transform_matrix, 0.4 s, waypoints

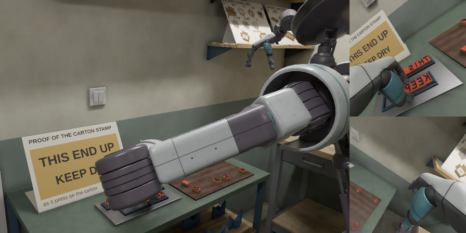R 562 -387 1368, 0 0 -100, 100 0 0, 119, tips 21 -14 152, 30 130 154, 6 130 155. L 561 317 860, 0 0 -100, -100 -3 0, 19, tips 20 -30 153, 23 -83 155, 9 -56 79. Base. Camera -314 978 1500, 72 -65 -26, -66 -75 4
right matrix: -0.001 1.000 0.002 0.562 1.000 0.001 0.001 -0.387 0.001 0.002 -1.000 1.368; gripper: 0.119; thumb: 0.021 -0.014 0.152; index: 0.030 0.130 0.154; middle: 0.006 0.130 0.155
left matrix: 0.033 -0.999 0.002 0.561 -0.999 -0.033 0.002 0.317 -0.002 -0.002 -1.000 0.860; gripper: 0.019; thumb: 0.020 -0.030 0.153; index: 0.023 -0.083 0.155; middle: 0.009 -0.056 0.079
base: 0.000 0.000 0.000

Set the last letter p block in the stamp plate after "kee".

right matrix: 0.000 1.000 0.000 0.561 1.000 0.000 0.001 -0.387 0.001 0.000 -1.000 1.369
left matrix: 0.034 -0.999 0.000 0.562 -0.999 -0.034 0.002 0.304 -0.002 0.000 -1.000 0.888; gripper: 0.030; thumb: 0.021 -0.023 0.153; index: 0.022 -0.093 0.154; middle: 0.009 -0.054 0.087
base: 0.000 0.000 0.001
